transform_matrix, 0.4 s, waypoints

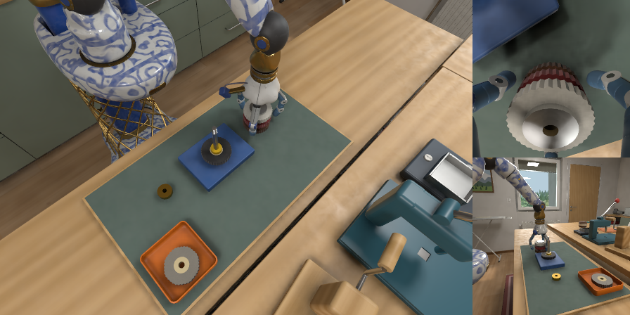R 515 168 840, 0 0 -100, -52 86 0, 90, tips 0 -52 146, 46 27 146, -46 27 146. Base. Camera 786 -190 1411, -33 35 -88, 69 72 2
matrix: -0.856 -0.516 0.004 0.515 -0.516 0.856 -0.002 0.168 -0.003 -0.004 -1.000 0.840; gripper: 0.090; thumb: 0.000 -0.052 0.146; index: 0.046 0.027 0.146; middle: -0.046 0.027 0.146
base: 0.000 0.000 0.000

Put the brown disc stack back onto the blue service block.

matrix: -0.856 -0.516 0.008 0.515 -0.516 0.856 -0.001 0.168 -0.006 -0.005 -1.000 0.829
